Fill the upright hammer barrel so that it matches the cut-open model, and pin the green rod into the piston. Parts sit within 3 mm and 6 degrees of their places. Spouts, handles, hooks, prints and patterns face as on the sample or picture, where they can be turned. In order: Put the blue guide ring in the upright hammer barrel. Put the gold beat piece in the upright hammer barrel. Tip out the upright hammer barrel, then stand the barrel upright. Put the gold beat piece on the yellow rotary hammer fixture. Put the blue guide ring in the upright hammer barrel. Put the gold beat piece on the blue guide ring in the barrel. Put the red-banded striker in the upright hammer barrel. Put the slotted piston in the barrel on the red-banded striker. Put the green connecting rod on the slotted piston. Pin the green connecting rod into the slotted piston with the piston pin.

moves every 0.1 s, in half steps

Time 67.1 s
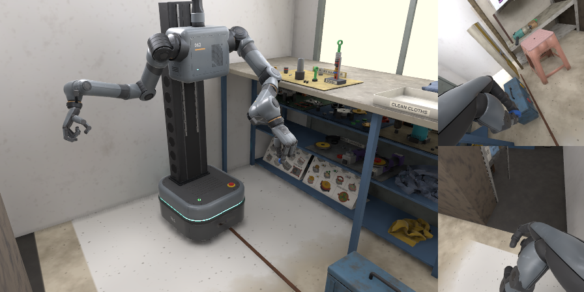C524 R348637582560577478424546454022t517519607i526573609m506544575r487540566e406604667 L562647543500600500437500578000t516462623i524450625m506455563r486457557e564590654

R503452501e488458492 L501450502e493454488
R503450501e488458492 L501450502e494456490
R501456504e489460489 L501458502e491458488
R501458504e489460489 L501460502e491456488
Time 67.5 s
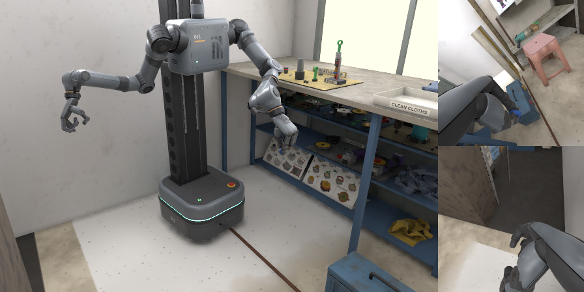C524 R348626582560577478424546454022t517519607i526573609m506544575r487540566e405594667 L562636543500600500437500578000t516462623i524450625m506455563r486457557e565580654

R501460502e489460489 L501460502e491456488
R501462502e489460489 L501462502e489458489
R501462502e489460489 L501462504e489458489
R503460501e487458490 L501460504e489456489
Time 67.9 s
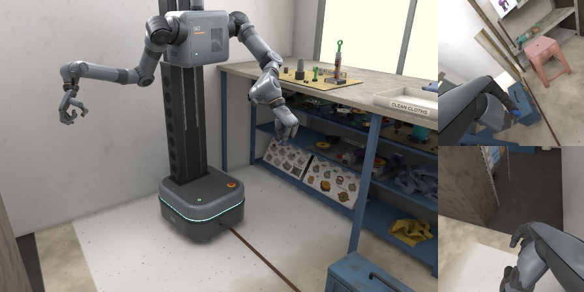C524 R348617582560577478424546454022t517519607i526573609m506544575r487540566e405585667 L562627543500600500437500578000t516462623i524450625m506455563r486457557e565571654

R503460501e489458489 L501460502e489456489
R501460502e489460489 L501460502e489456487
R501462502e489460489 L501462502e489456487
R501458502e487460490 L501460502e491456488
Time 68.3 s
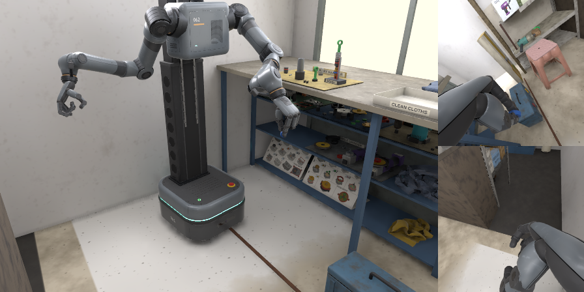C524 R348608582560577478424546454022t517519607i526573609m506544575r487540566e405576667 L562618543500600500437500578000t516462623i524450625m506455563r486457557e565562654

R501462504e489462489 L501464502e489458487
R501462504e489462487 L501462504e489458489
R503462501e489460487 L501462504e489458489
R503458501e487458488 L501458502e489456487
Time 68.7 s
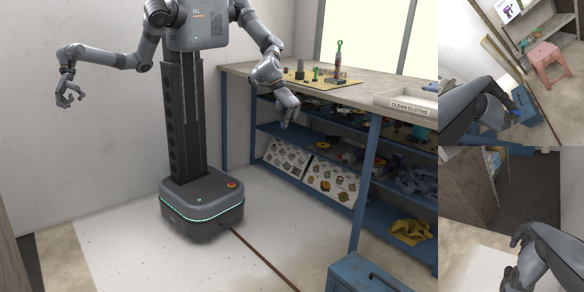C524 R348599582560577478424546454022t517519607i526573609m506544575r487540566e406567667 L562609543500600500437500578000t516462623i524450625m506455563r486457557e565553654

R501460502e487458488 L501460502e489456487
R501460502e487460488 L501460502e489456487
R503462503e489460487 L501464504e489456487
R503462503e489460487 L501462504e489456487
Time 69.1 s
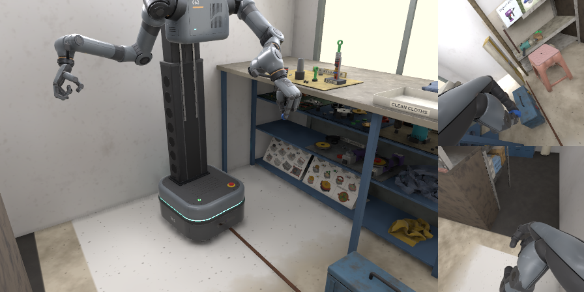C524 R348590582560577478424546454022t517519607i526573609m506544575r487540566e406558667 L562600543500600500437500578000t516462623i524450625m506455563r486457557e565544654

R501460502e487460488 L501460504e489456487
R501460502e487460488 L501460502e488456485
R501460504e487458488 L501460502e488456485
R501460504e487458488 L501460502e488456485
